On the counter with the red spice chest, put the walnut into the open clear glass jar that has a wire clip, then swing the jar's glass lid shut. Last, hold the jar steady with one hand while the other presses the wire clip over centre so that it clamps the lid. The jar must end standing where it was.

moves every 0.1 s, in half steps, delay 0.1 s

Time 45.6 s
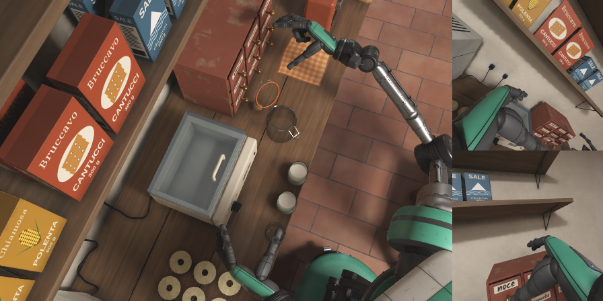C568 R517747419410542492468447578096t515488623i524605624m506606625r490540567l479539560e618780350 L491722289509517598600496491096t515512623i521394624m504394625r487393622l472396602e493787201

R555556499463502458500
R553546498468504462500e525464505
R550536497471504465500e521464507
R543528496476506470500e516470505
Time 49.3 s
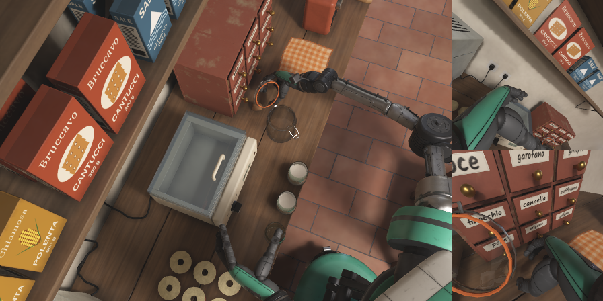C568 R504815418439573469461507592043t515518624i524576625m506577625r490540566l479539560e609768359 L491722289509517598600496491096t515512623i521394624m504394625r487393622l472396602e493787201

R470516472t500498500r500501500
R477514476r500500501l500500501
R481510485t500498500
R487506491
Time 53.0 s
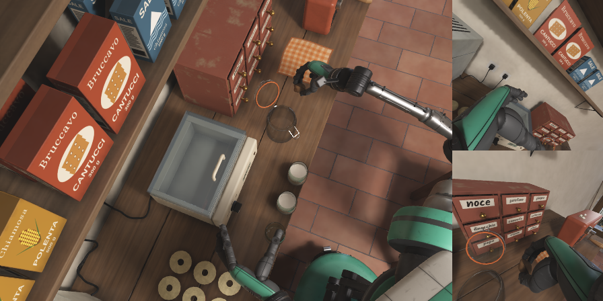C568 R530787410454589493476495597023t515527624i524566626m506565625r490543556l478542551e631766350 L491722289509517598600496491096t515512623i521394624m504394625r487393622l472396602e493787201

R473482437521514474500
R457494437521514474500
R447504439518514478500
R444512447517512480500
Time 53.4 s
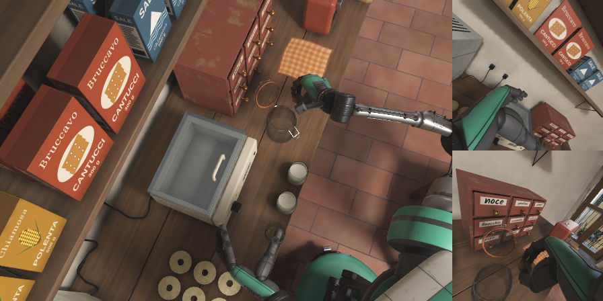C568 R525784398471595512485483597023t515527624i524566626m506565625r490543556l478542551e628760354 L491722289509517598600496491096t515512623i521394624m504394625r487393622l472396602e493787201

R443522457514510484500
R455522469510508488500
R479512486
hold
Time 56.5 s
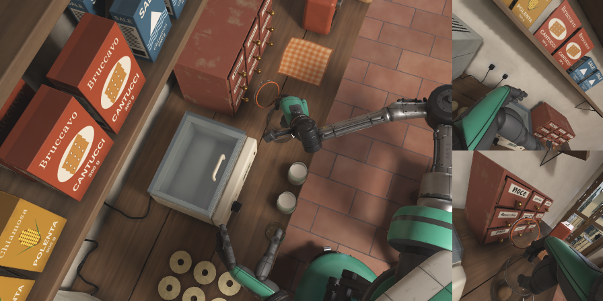C568 R514796391482596522489476596033t515523625i524572626m506571625r490540566l478539559e608737363 L491722289509517598600496491096t515512623i521394624m504394625r487393622l472396602e493787200

R500492500t500505500i500494500m500496500e499478498
R500470500500496500500t500506500i500493500m500495500e514504497
R502450499503488501500m500495500e535544494
R502450499504478504500t500503499i500497499m500499500e553596489
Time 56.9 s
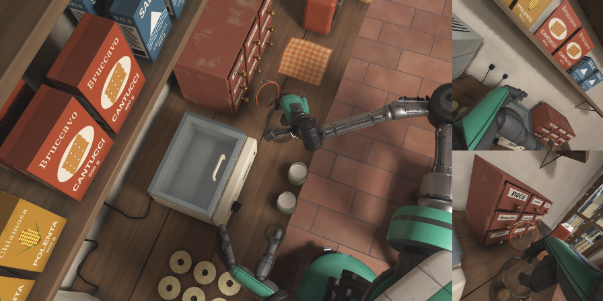C568 R513791391482596522487476596024t515527625i524566626m506567625r490540566l478539559e609734363 L490722289509517598600496491096t515512623i521394624m504394625r487393622l472396602e493787200

R500456500507470505500t500500499m500499500e547638478
R501462502509464504500t500502500i500498500m500499500e540634469
R500464500510462506500t501507499i499497499m500496499r500500498l501500499
R502466504510464506500t501512497i499494498m500495498r500500497l501500497
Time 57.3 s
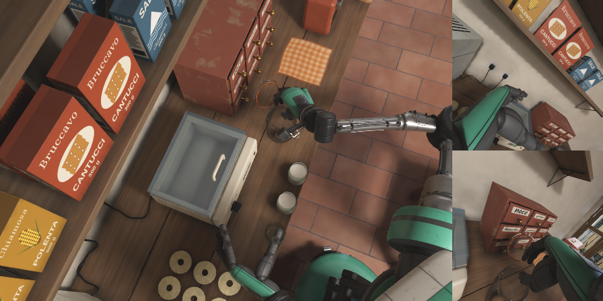C568 R513782391473594521467470589019t515529624i524563625m506565625r490540566l478539559e618758359 L491722289509517598600496491096t515512623i521394624m504394625r487393622l472396602e493787200

R501466506510464506500t500498500i500502500m500500501r500500501l500500501
R501468515510462506500m500502501r500500502
R501472524510462506500t499493502l500500502
R500472531508462507500
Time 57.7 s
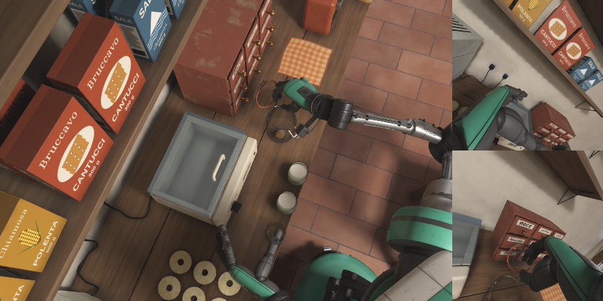C568 R513775394463591519443462573019t515530624i524564625m506564625r490540566l479539560e624770352 L491722289509517598600496491096t515512623i521394624m504394625r487393622l472396602e493787201

R499474534507462505500
R496474533509462504500
R496476533510464506500
R497478535510464506500
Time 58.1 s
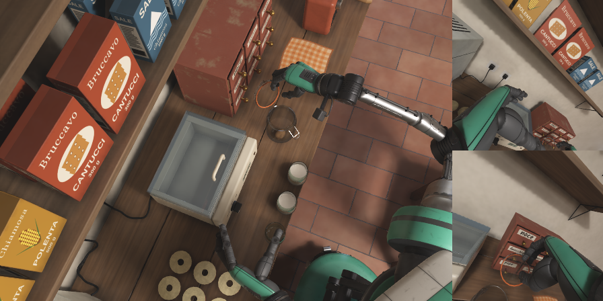C568 R512770400456589513429456555020t515529624i524564625m506564625r490540566l479539560e625770352 L491722289509517598600496491096t515512623i521394624m504394625r487393622l472396602e493787201

R498486537510462506500
R496498540510462506500
R492512542508462507500
R492518542508462507500
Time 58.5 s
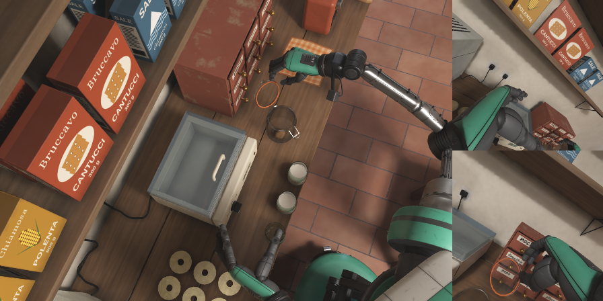C568 R511768408449586506419450531020t515529624i524564625m506564625r490540566l479539560e622767355 L491722289509517598600496491096t515512623i521394624m504394625r487393622l472396602e493787201

R492522542510464506500
R492520538509466504500
R493520535507470505500e451476522
R487526527507476505500
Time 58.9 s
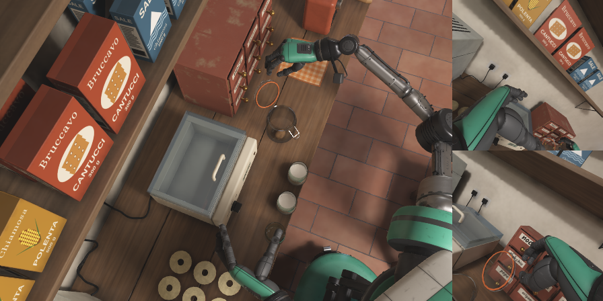C568 R509772416445584497416445506020t515529624i524564625m506564625r490540566l479539560e614763359 L491722289509517598600496492096t515512623i521394624m504394625r487393622l472396602e493787201

R476540514506480504500
R463554498504482503500
R459558489504486503500
R476532479500492496500
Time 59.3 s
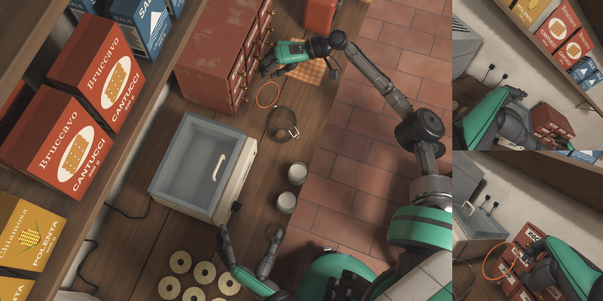C568 R504782418443582492418443492020t515529624i524564625m506564625r490540566l479539560e601765361 L491722289509517598600496491096t515512623i521394624m504394625r487393622l472396602e493787201

R504492467494496487500
R521466458487498479500
R524464454484496472500
R523472453480496470500
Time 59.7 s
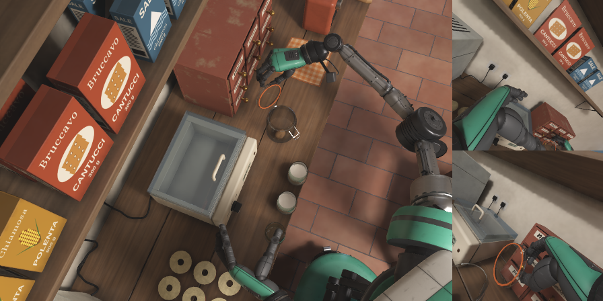C568 R505781411453587485413451492020t514529624i524564625m506564625r490540566l479539560e602764362 L491722289509517598600496491096t515512623i521394624m504394625r487393622l472396602e493787201

R522484451480496470500
R526500449479496468500t501501500e518468504
R527508451480496470500
R524520454480496470500t501500500
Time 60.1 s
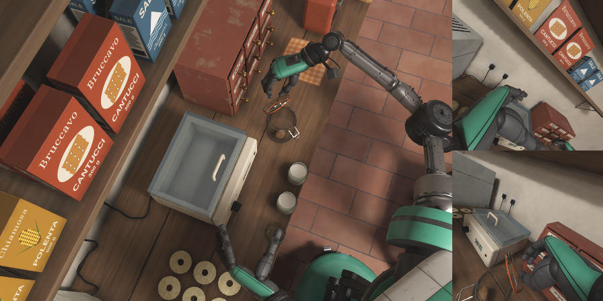C568 R510779400474592471404472495019t514530624i524564625m506564625r490540566l479539560e606757363 L490722289509517598600496491096t515512623i521394624m504394625r487393622l472396602e493787201

R521530458481496471500
R514534466485496474500
R508530476487496479500
R504528482489498483500
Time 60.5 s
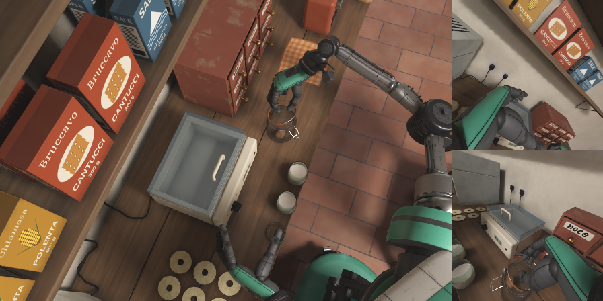C568 R515785391494591459401491495019t515530624i524564625m506564625r490540566l479539560e606756363 L491722289509517598600496491096t515512623i521394624m504394625r487393622l472396602e493787201

R503526487489498483500
R503502492492498488500
R500470496
R500466500
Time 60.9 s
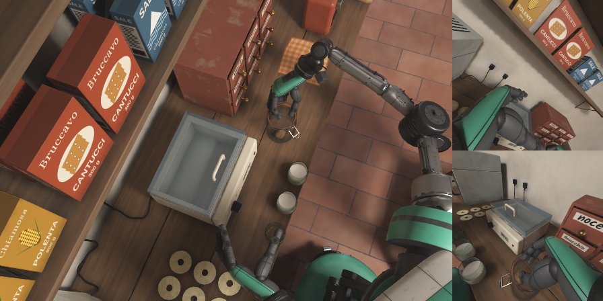C568 R516787389503588453400500494019t515530624i524564625m506564625r490540566l479539560e602759363 L491722289509517598600496491096t515512623i521394624m504394625r487393622l472396602e493787201

R500482500
hold
hold
hold
Rt500496501i501506501m500502500
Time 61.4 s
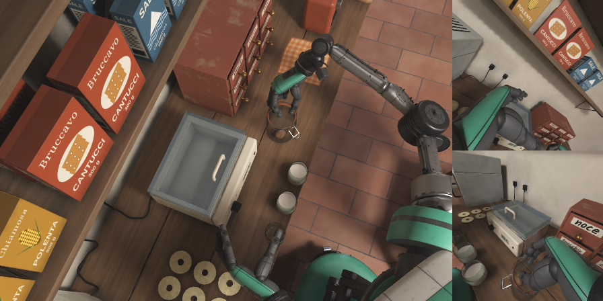C568 R516784389503588453400500494019t515530624i524564625m506564625r490540566l479539560e601758363 L491722289509517598600496491096t515512623i521394624m504394625r487393622l472396602e493787201

Rt499479502i501523500m500515501r499500506l500499503
Rt499458497i500548492m500539497r498514534l500500519
Rt500447487i498552485m498552490r494553547l496527542
Rt499458483i497535486m498548483r498579531l490569533
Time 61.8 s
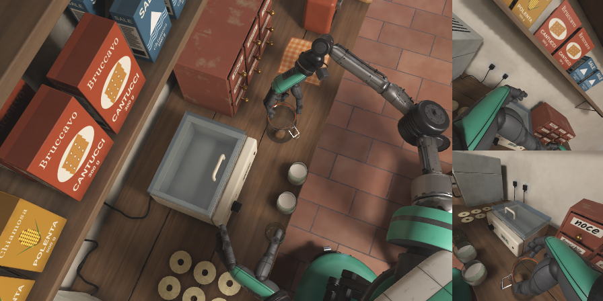C568 R516784389503588453400500494096t515489623i524611619m506602623r488556603l478541584e601758363 L491722289509517598600496491096t515512623i521394624m504394625r487393622l472396602e493787201

Rt500476486i497515492r500573502l491582501
Rt501490491i498508494m499512492l492556481
Rr501516492l500521483
Rl501506493
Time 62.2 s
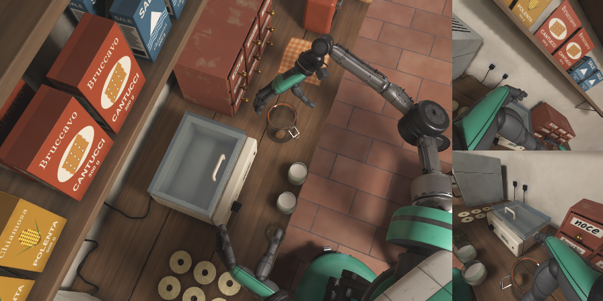C568 R516784389503588453400500494096t515465608i521628609m504630609r488628606l468622587e601758363 L491722289509517598600496491096t515512623i521394624m504394625r487393622l472396602e493787201

R499506503t500504505i500494505m500495504r500497503l504496505
R493530513t500511509i500492506m500489508r500490509l502495505
R489550519t500512509i500488509m500488510r500488510l502493508
R492558511500498500500t500506504i500498501m500500499r500494505l501497503
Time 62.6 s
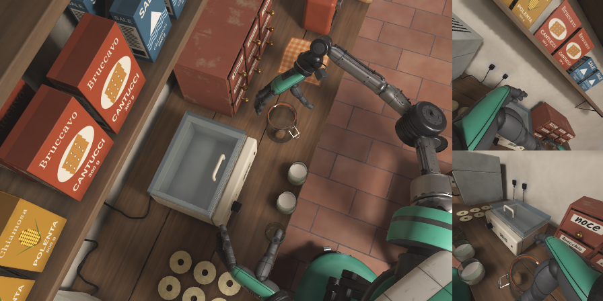C568 R515788390503588453400500494096t515471614i521622613m504622615r488624611l471619591e600759363 L491722289509517598600496491096t515512623i521394624m504394625r487393622l472396602e493787201

R496554502t500495496i501500500m500502499r500498501l500500501
R501546493t500497498i500497502m500497502r500498501l500497502
R500534491t500500499i500496503m500496504
R502516495t500503502m500495504
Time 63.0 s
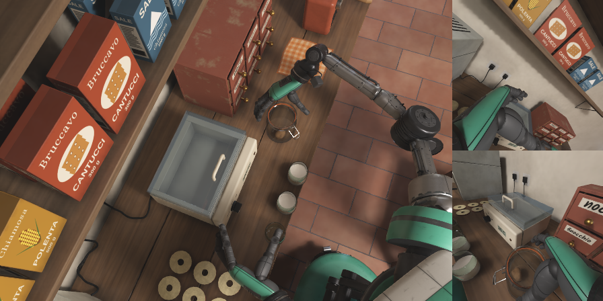C568 R514799391503588453400500493096t516472614i521618616m504620617r488618615l472614595e598763362 L491722289509517598600496491096t515512623i521394624m504394625r487393622l472396602e493787201

Rt499504503i500499501m500498501
Rt500510504i500495502m500496501
R500500500t500501500i500501500m500499501r500497502l499496503
Rt500502501i500496503m500494504r500494504l499489507
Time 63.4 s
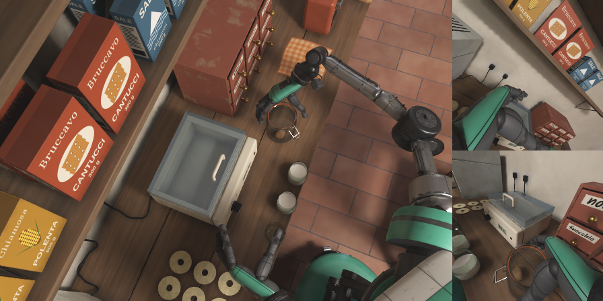C568 R514800390503588453400500493096t515480618i521614619m504616619r488617615l473611598e599764362 L491722289509517598600496491096t515512623i521394624m504394625r487393622l472396602e493787201

Rt500506505i500491506m500489506r500489506l500487508
Rt500510506i500488506m500487504r500487504l500490505
Ri500486504m500488502r500488502l500491504
Rt500510503i500499500m500489500r500489500l500491503
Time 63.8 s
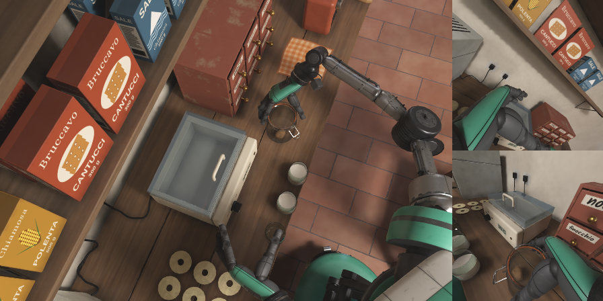C568 R514800390503588453400500493096t515486622i521604624m504602625r488602621l472594607e598764362 L491722289509517598600496491096t515512623i521394624m504394625r487393622l472396602e493787201

Rt500501500i500504499m500487500r500488500l500491502
Rt500501500i500499500m500497500r500493500l500492501
Rt500513503i500480504m500497500r500499500l500508498
Rt500532505i500476504m500495501r499500500
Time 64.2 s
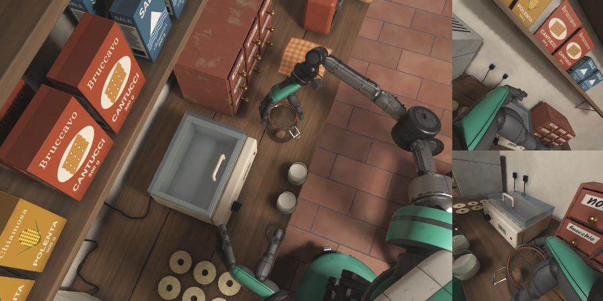C568 R514801390503588453400500493096t515488623i521604624m504596625r488593621l472584610e598764362 L491722289509517598600496491096t515512623i521394624m504394625r487393622l472396602e493787201

Rt501541503i500479502m500491500r500498500
Rm500489500r500496501
Rt502534502m500487500
Rt501531501i499481502r500495500
Rr500494500
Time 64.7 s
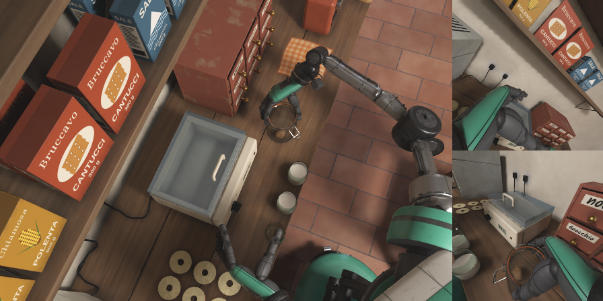C568 R514800390503588453400500493084t515498625i521597625m505596625r488593622l473593608e599764362 L491722289509517598600496491096t515512623i521394624m504394625r487393622l472396602e493787201

Lt501500500i500499500
Ri500481502m499487499r500498500 Lt524485503i501491496m500495499r500499500
Lt552455494i502480490m500483497r499490497l499497498
Lt557427475i505465476m500470490r498480491l496495496
Lt527413457i505469475m500464481r496475486l491488490
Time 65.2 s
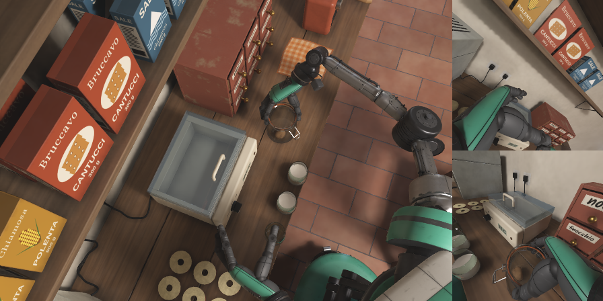C568 R514800390503588453400500493083t515499625i520597625m505596625r487592621l473593608e599764362 L491722289509517598600496491088t557484622i523381618m504381623r487386620l471395602e493787201

Lt492429459i503484485m500473482r496475482l489482483
Lt479460476i501495494
Lt486485492i501500500m501497497r499496496l497496496
Lt492498502i501506506m501514511r500505504l499498498
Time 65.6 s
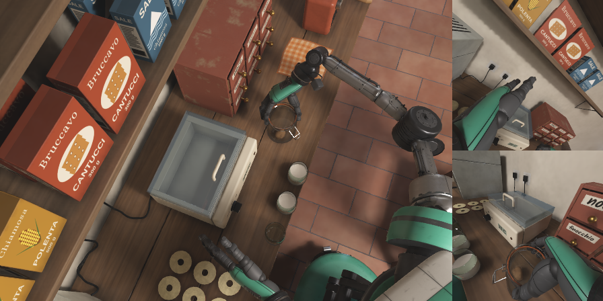C568 R514800390503588453400500493083t515499625i520597625m505596625r487592621l473593608e599764362 L491722289509517598600496491035t566403578i526357598m504349604r483359602l461380589e493787201

Lt492507511i502513512m500561522r502533518l501515511
Lt486514515i502524518m500601492r505583507l508554515
Rt500529501r501497500 Lt478519513i501524516m501588449r507595464l516580487
Lt481512507i500518510m499544444r505560440l514562456
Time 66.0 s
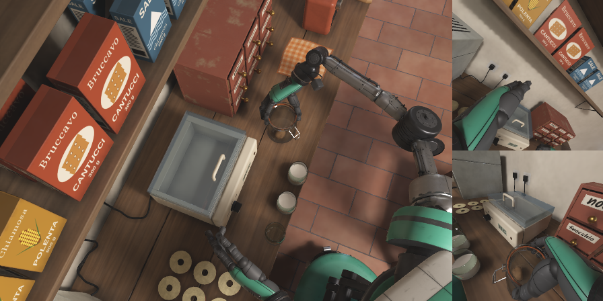C568 R514800390503588453400500493083t515499625i520597625m505596625r487592621l473593608e599764362 L491722289509517598600496491000t553407588i529371611m507417624r485402621l464402603e493787201

Lt489508504m500508470r502517453l511524454
Lt496503501i500504502m501501493
Lt499503500m500499494r500500495l501499493
R499500498500506500500 L508508507
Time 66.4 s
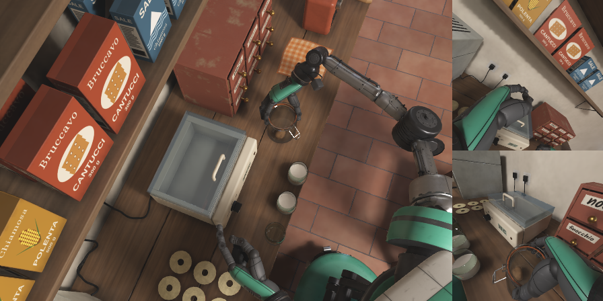C568 R514800390503588453400500493082t515499625i520596625m505596625r488592621l473593608e599764362 L491722289509517598600496491000t534420595i529389621m505461569r490463561l478463557e493787201

R498498496500520500500 L532532529498504496500l500500499e507508501
R499496494500532500500e556460501 L556554548496508493500e504504496
R501496493500538500500 L565562554495510494500t499500500e508508503
R503496492500540500500 L567564554495510494500e512512510
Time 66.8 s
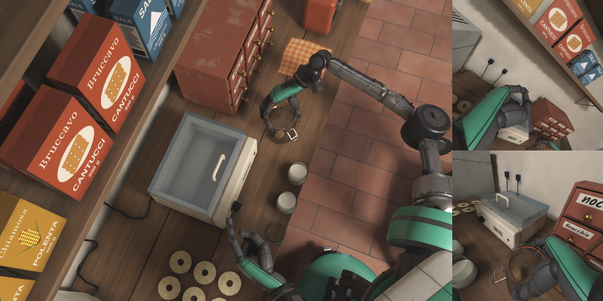C568 R514800390497588453400500506082t514499625i520597625m505596625r488592621l473593608e605760362 L497729294512518598599493489000t534422595i529390622m505459564r490463559l478463555e493788201

R500496491500538500500 L561566554495510494500e505504506
R499496489499538498500t502528502r500496501 L550568555496512493500e506506504
R499496489499540498500 L531574554495514489500e513518498
R501498493500540500500 L513580552492516488500e519524493
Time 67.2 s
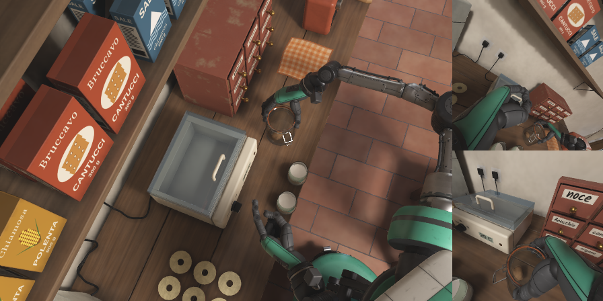C568 R513800388484588456406500533083t514499625i520597625m505596625r488593621l473593608e615739362 L510743306521520596598488481000t533422595i529390622m505459564r490463559l478463555e495790202

R502498495500540500500i501482502m499487500r500494500 L493582553492518488500e515520486
R502498495500540500500e499438485 L480586555492518488500e509514482
R501498493500540500500 L478586554491520487500e504506487
R503496492499540498500t502529502r500497500 L478580554490522485500e499498498
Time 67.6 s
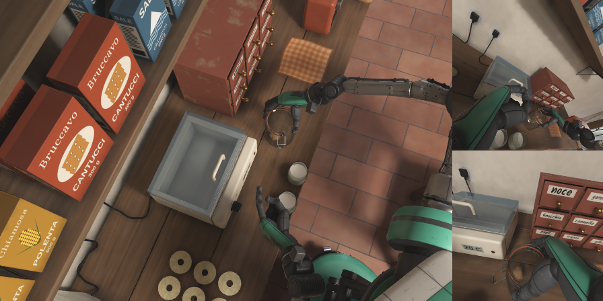C568 R512800387470588463422499562084t514497625i521596625m505596626r488592622l473593608e614719358 L510763319536524590592477469000t533422595i529390622m505459564r490463559l478463555e499794200

R503496492499538498500 L480574553489524483500e493492508
R500498491499538498500 L484568553488526481500e488484520
R497500490500534500500 L488562553488526481500e486478530
R497506490500526500500e413440465 L491558554488526481500
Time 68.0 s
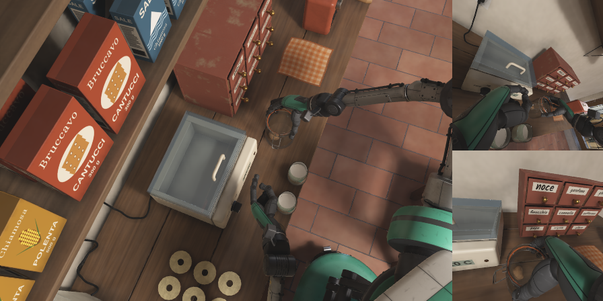C568 R512800386462588472440500580084t514497625i521597625m505596626r487593622l473593608e604703353 L508777329553525581583465457000t533422595i529390622m505459564r490463559l478463555e497792202

R500514496499514498500e442474482 L496558554488526481500
R500520500e473500500 L498558555491524482500
R500526500e488512508 L504560556493518486500
R500530500t501533501i499481502m499491500r500499500e489514510 L508562556494512492500
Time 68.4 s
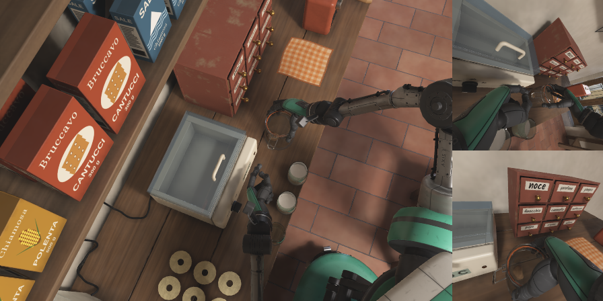C568 R512800385458588477450499587084t515497625i522596625m505596626r488592621l473593608e592696348 L509790340570523567568450446000t533422595i529390622m505459564r490463559l478463555e496788211

Re492512511 L513564556496506496500e523494551
L511556548e513488540
R500530500 L504532530e505490522
L497512513e499496507
